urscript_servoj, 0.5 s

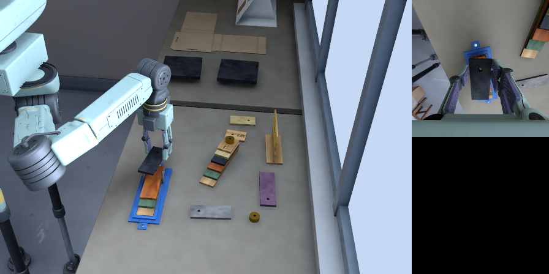R joints 67 102 -69 130 -68 98 -17, 563 2 101, 0 0 -100, 99 -12 0, 45. Torso joints 562. Base. Camera 885 -1007 971, -14 77 -62, 98 19 2
servoj([1.1746, 1.7734, -1.2116, 2.2696, -1.1800, 1.7051, -0.2917])
rq_move(160)
set_torso([0.562])
set_base([0.000, 0.000, 0.0000])

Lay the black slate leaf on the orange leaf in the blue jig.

servoj([1.2223, 1.7690, -1.2347, 2.2998, -1.1998, 1.6811, -0.5211])
rq_move(181)
